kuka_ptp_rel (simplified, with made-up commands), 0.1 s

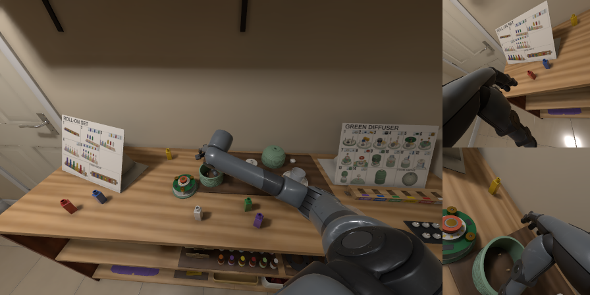R joints 28 43 -32 108 27 -78 45, 619 -205 103, -1 -1 -100, 100 -1 -1, 96, tips 17 -37 106, 32 130 106, 6 131 108, -20 129 105. L joints -6 57 37 135 66 -99 20, 427 428 291, -1 1 -100, -100 0 1, 96, tips 17 13 122, 29 -106 123, 6 -107 125, -18 -107 121. Torso joints 704. Base. Head -25 38. Camera 128 -37 612, 71 -33 -62, -43 -90 0

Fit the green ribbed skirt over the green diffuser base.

R: PTP_REL {A1 -0.33, A2 -0.17, A3 -0.27, A4 -0.37, A5 -0.41, A6 0.61, A7 0.04}
R: SET_thumb({thumb_x 0.0, thumb_y -2.2, thumb_z -1.1})
R: SET_index({index_x 0.1, index_y 2.4, index_z -2.5})
R: SET_middle({middle_x 0.0, middle_y 2.6, middle_z -2.4})
